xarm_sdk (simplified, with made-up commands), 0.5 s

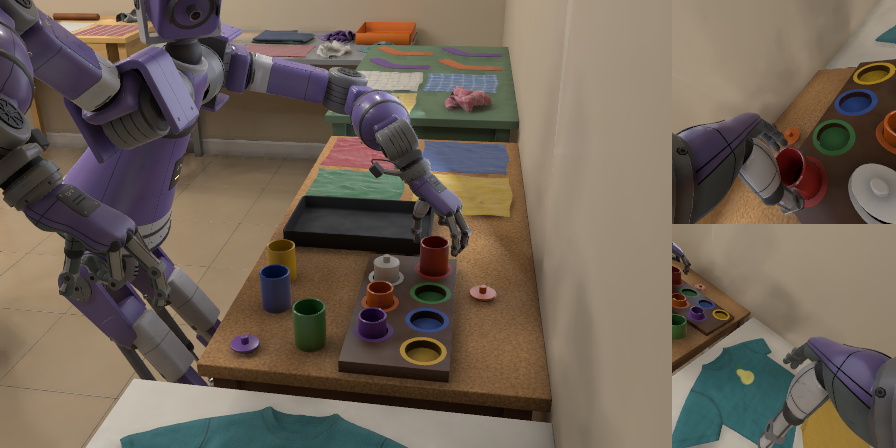R 228 -637 1119, 0 0 -100, 100 0 0, 96, tips 15 -12 123, 24 105 124, 6 106 125, -10 40 66. L 586 -18 885, 0 0 -100, -90 43 0, 72, tips 15 -3 124, 24 -90 126, 6 -90 126, -10 -40 65. Base. Camera 613 -1281 1541, -16 88 -44, 99 17 -2
right.set_servo_cartesian([228.0, -637.1, 1118.8, -180.0, -0.1, 90.1])
right.set_gripper_position(850)
right.move_thumb(15.0, -12.3, 123.0)
right.move_index(23.9, 105.4, 124.4)
right.move_middle(5.9, 106.3, 125.3)
right.move_ring(-9.9, 40.3, 66.2)
left.set_servo_cartesian([586.5, -18.1, 884.5, -179.8, 0.0, -115.7])
left.set_gripper_position(640)
left.move_thumb(14.9, -3.1, 124.4)
left.move_index(23.9, -90.4, 125.9)
left.move_middle(6.4, -90.3, 125.6)
left.move_ring(-9.9, -40.3, 65.5)
base.move(0.0, 0.0, 0.0)

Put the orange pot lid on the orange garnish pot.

right.set_servo_cartesian([227.9, -637.1, 1119.3, -180.0, -0.1, 90.1])
right.move_thumb(14.9, -12.0, 123.1)
right.move_index(23.6, 105.5, 124.3)
right.move_middle(5.4, 106.3, 125.3)
right.move_ring(-9.8, 40.2, 66.5)
left.set_servo_cartesian([575.4, 23.5, 939.4, -180.2, 0.1, -117.3])
left.set_gripper_position(642)
left.move_thumb(15.6, -3.2, 124.5)
left.move_index(23.9, -90.6, 125.8)
left.move_middle(6.3, -90.5, 125.6)
left.move_ring(-9.9, -40.3, 66.0)
base.move(0.0, -0.1, 0.0)
